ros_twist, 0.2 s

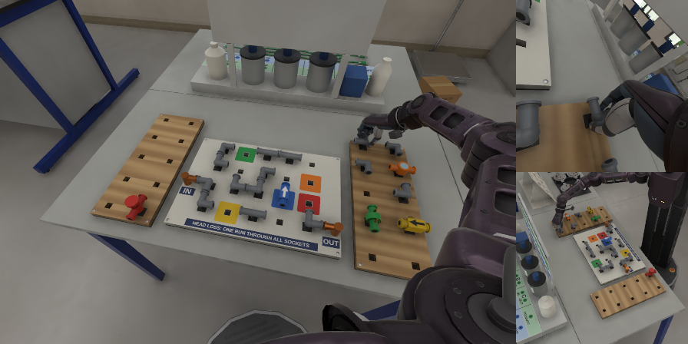R 517 -515 31, 0 0 -100, 97 26 0, 13, tips 13 21 105, 13 57 106, 6 37 62, -9 33 55, -18 33 50. Base. Head -18 53. Camera 121 -27 560, 58 -19 -79, -31 -95 0

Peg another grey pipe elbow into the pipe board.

twist: {linear: {x: 0.000, y: 0.000, z: 0.021}, angular: {x: 0.00, y: 0.00, z: 0.00}}
gripper: {position: 0.000}
thumb: {thumb_x: -0.002, thumb_y: 0.011, thumb_z: 0.000}
index: {index_x: 0.000, index_y: -0.010, index_z: 0.000}
middle: {middle_x: 0.000, middle_y: 0.000, middle_z: -0.012}
ring: {ring_x: 0.000, ring_y: 0.005, ring_z: -0.005}
little: {little_x: -0.003, little_y: 0.000, little_z: -0.008}
cmd_vel: {linear: {x: 0.000, y: 0.000}, angular: {z: 0.00}}
head: {pan: 0.00, tilt: 0.00}
